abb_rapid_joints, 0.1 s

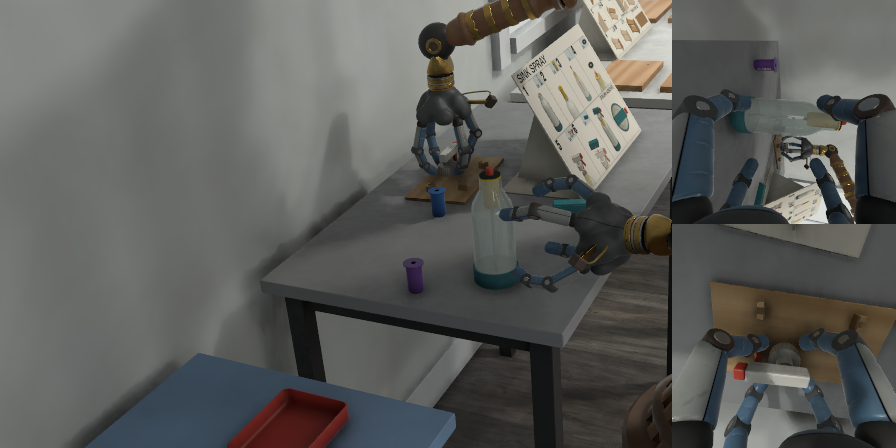R joints 25 14 -5 56 1 -71 -42, 569 -433 34, -1 0 -100, 93 37 -1, 66, tips 0 -43 179, 43 0 179, 0 43 179, -42 0 179. L joints -1 -9 15 57 106 -62 92, 513 141 112, 71 -68 -17, 58 42 70, 128, tips 0 74 179, 74 0 179, 0 -74 179, -74 0 179. Torso joints 741. Base. Camera 832 1552 809, 1 -91 -41, -99 5 -13
T_ROB_R: MoveAbsJ [25.1,14.1,-5.3,56.3,1.2,-70.7,-42.3], vmax, fine, tool0;
T_ROB_R: g_MoveTo 66.0;
T_ROB_R: Set_thumb [0.0,-42.9,179.0];
T_ROB_R: Set_index [42.9,0.3,178.7];
T_ROB_R: Set_middle [0.3,42.7,179.2];
T_ROB_R: Set_ring [-42.2,0.3,178.6];
T_ROB_L: MoveAbsJ [-0.7,-9.4,15.4,56.6,106.2,-61.9,91.8], vmax, fine, tool0;
T_ROB_L: g_MoveTo 127.9;
T_ROB_L: Set_thumb [0.0,73.9,179.0];
T_ROB_L: Set_index [73.6,0.0,178.9];
T_ROB_L: Set_middle [0.0,-73.7,178.9];
T_ROB_L: Set_ring [-73.6,0.0,178.9];
Set_torso [741.4];
Set_base [0.0,0.0,0.0];

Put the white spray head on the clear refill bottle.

T_ROB_R: MoveAbsJ [25.0,14.3,-5.2,55.3,1.2,-69.4,-42.3], vmax, fine, tool0;
T_ROB_R: g_MoveTo 66.1;
T_ROB_R: Set_thumb [0.0,-42.4,178.3];
T_ROB_R: Set_index [43.2,0.3,179.2];
T_ROB_R: Set_middle [0.4,43.1,179.3];
T_ROB_R: Set_ring [-42.3,0.3,178.6];
T_ROB_L: MoveAbsJ [-0.7,-9.4,15.5,56.6,106.3,-62.0,91.7], vmax, fine, tool0;
T_ROB_L: g_MoveTo 128.0;
T_ROB_L: Set_thumb [0.0,73.3,178.7];
T_ROB_L: Set_index [74.2,0.0,178.9];
T_ROB_L: Set_middle [0.0,-74.2,178.9];
T_ROB_L: Set_ring [-74.2,0.0,178.9];
Set_base [0.1,0.0,0.0];
